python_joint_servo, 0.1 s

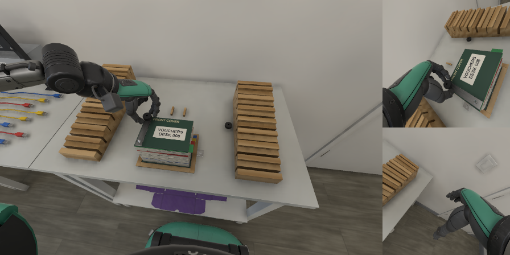R joints 115 105 -83 126 -93 76 -158, 404 -404 258, 1 1 -100, 100 0 1, 96, tips 15 -12 123, 21 106 124, 4 106 125, -13 107 122, -28 104 102. L joints 123 80 -119 135 74 -50 26, 420 188 124, -1 1 -100, -82 57 1, 28, tips 15 -26 124, 24 -68 125, 7 -68 125, -10 -40 66, -21 -39 60. Torso joints 224. Base. Head 8 45. Camera 142 11 466, 59 10 -80, 14 -99 -2
right.servo_j([2.008, 1.838, -1.454, 2.200, -1.622, 1.318, -2.766])
right.gripper.move(0.096)
right.move_thumb(0.015, -0.012, 0.123)
right.move_index(0.021, 0.106, 0.124)
right.move_middle(0.004, 0.106, 0.125)
right.move_ring(-0.013, 0.107, 0.122)
right.move_little(-0.028, 0.104, 0.102)
left.servo_j([2.141, 1.389, -2.083, 2.354, 1.283, -0.865, 0.456])
left.gripper.move(0.028)
left.move_thumb(0.015, -0.026, 0.124)
left.move_index(0.024, -0.068, 0.125)
left.move_middle(0.007, -0.068, 0.125)
left.move_ring(-0.010, -0.040, 0.066)
left.move_little(-0.021, -0.039, 0.060)
torso.move(0.224)
base.move(0.000, 0.000, 0.000)
head.move(0.139, 0.785)

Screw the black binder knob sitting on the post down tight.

right.servo_j([2.001, 1.837, -1.433, 2.197, -1.613, 1.325, -2.767])
left.servo_j([2.068, 1.315, -1.994, 2.449, 0.979, -1.120, 1.116])
torso.move(0.221)
head.move(0.140, 0.784)
